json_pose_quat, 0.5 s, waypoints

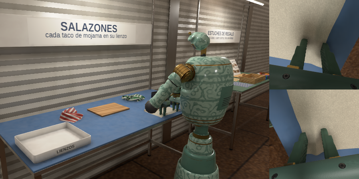R 304 -75 13, 0 0 -100, 100 2 0, 27. L 307 97 13, 0 0 -100, -100 -2 0, 27. Base. Camera -795 1474 643, 70 -67 -24, -69 -73 2
{"right": {"position": [0.304, -0.075, 0.013], "rotation": [0.001, -0.700, -0.714, 0.001], "gripper": 0.027}, "left": {"position": [0.307, 0.097, 0.013], "rotation": [0.002, -0.714, 0.700, 0.001], "gripper": 0.027}, "base": [0.000, 0.000, 0.000]}

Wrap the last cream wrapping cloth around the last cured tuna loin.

{"right": {"position": [0.308, -0.075, 0.009], "rotation": [-0.002, -0.700, -0.714, 0.002], "gripper": 0.016}, "left": {"position": [0.312, 0.098, 0.009], "rotation": [0.003, -0.715, 0.699, -0.003], "gripper": 0.016}}
